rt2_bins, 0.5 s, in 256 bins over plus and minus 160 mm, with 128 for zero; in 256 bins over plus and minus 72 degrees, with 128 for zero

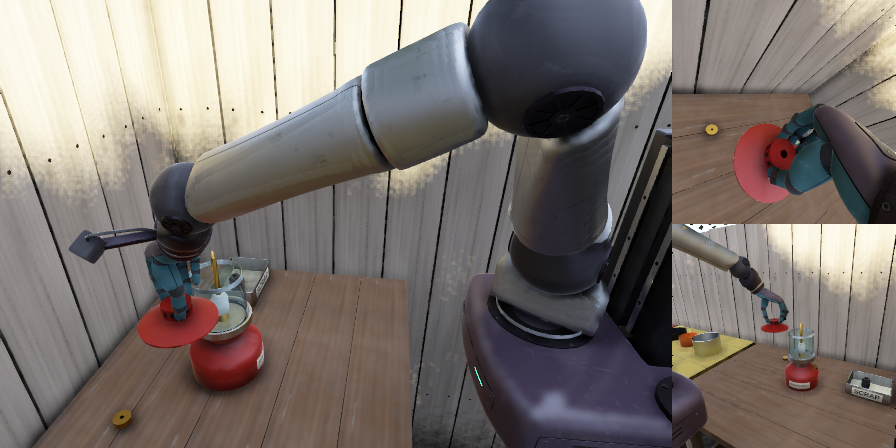R 591 25 1073, 0 0 -100, 67 -74 0, 36, tips 15 22 124, 21 73 126, 4 73 125, -12 66 122, -28 68 109. Base. Camera 311 483 1457, 8 -88 -46, -100 -9 1

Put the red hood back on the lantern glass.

0 122 64 186 128 127 148 198 128 128 128 128 128 128 128 128 128 128 128 128 128 128 128 128 128 128
